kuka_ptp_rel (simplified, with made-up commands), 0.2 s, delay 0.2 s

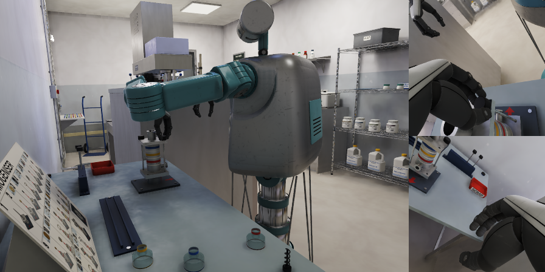R joints 96 55 -83 127 77 -63 31, 421 -128 258, 0 0 -100, 70 71 0, 38, tips 14 20 124, 24 73 125, 7 73 125. L joints 61 72 -53 120 107 -70 -42, 371 242 207, 0 0 -100, -11 99 0, 16, tips 17 -32 124, 24 -63 125, 6 -63 125. Torso joints 365. Base. Camera -372 1018 393, 56 -81 -18, -82 -57 -3

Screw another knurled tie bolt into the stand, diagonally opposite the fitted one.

R: PTP_REL {A1 -0.27, A2 -0.06, A3 -0.17, A4 -0.23, A5 -0.20, A6 0.23, A7 -0.15}
L: PTP_REL {A1 3.04, A2 -6.54, A3 -1.74, A4 -7.81, A5 5.56, A6 -11.12, A7 -17.53}
L: GRIP(1.5)
L: SET_thumb({thumb_x -0.3, thumb_y 2.3, thumb_z 2.1})
L: SET_index({index_x 0.2, index_y -1.1, index_z 0.3})
SET_torso({t1 1.6})
